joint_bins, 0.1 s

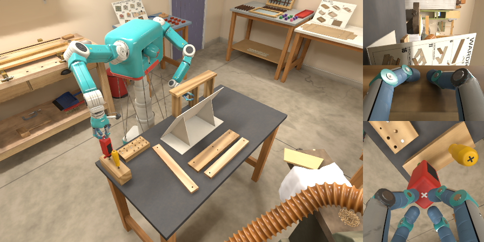R joints 30 118 -66 76 -54 68 -112, 234 -747 250, -2 -1 -100, -22 -98 1, 20, tips 0 -17 123, 16 0 123, 0 16 123, -16 0 123. L joints 65 9 -114 85 -35 -85 -8, 467 -52 101, 92 -39 0, 28 66 70, 22, tips 0 14 122, 15 0 122, 0 -21 122, -21 0 123. Torso joints 495. Base. Camera 886 -1359 1033, -28 71 -65, 93 37 1

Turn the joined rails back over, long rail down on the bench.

128 128 128 128 128 128 128 40 128 128 128 128 128 128 128 128 128 128 128 128 130 130 130 134 129 127 126 13 128 128 128 128 128 127 128 128 128 128 128 127 128 128 128 128
